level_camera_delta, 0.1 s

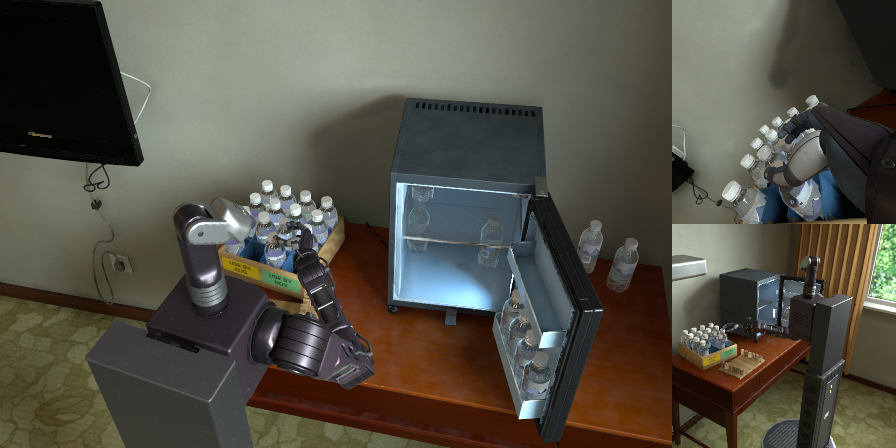R -183 1215 1356, -80 16 58, 59 0 81, 42, tips 13 12 104, 20 66 106, 5 67 105, -8 34 55, -18 33 49. Base. Camera 1425, -2 66 75, 100 3 0

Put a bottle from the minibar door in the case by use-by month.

R541482475501514500501t500501500i500500500m500501500r500500500l500500501 B500500500
